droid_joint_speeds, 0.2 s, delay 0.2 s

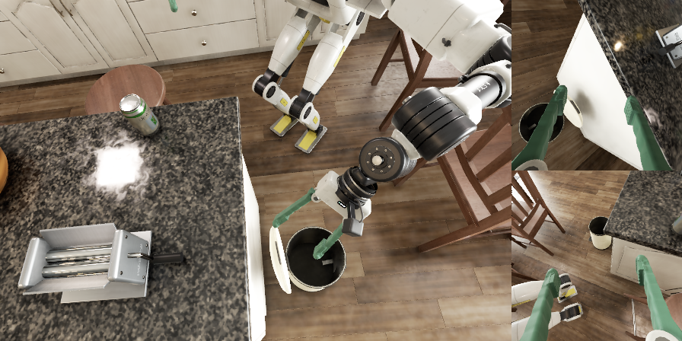R joints 170 53 -92 144 -45 20 -51, 407 -86 1088, 19 66 -73, 96 -26 1, 124. L joints 115 72 -61 92 -65 -3 -60, 723 518 945, 64 -22 -74, 10 -93 36, 96. Torso joints 278. Camera 846 586 1566, -26 -36 -90, -65 75 -11

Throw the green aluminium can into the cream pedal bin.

[0.01, -0.01, 0.00, -0.01, 0.00, 0.01, 0.00, 0.00, 0.30, -0.18, 0.12, 0.28, -0.36, -0.03, -0.05, 0.16, -0.003]
